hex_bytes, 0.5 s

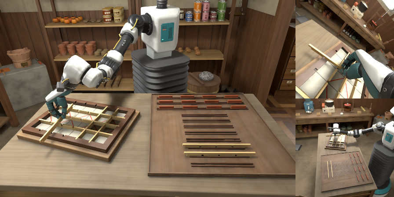R -359 456 675, 3 100 -1, -99 3 10, 1, tips 15 39 124, 20 55 125, 4 55 123, -9 38 59, -21 38 55. Base. Camera 531, -1 50 87, 100 3 0

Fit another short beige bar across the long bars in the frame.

80980180B800800800FFF800800800800800800800800800800800800800800800C09D9A652
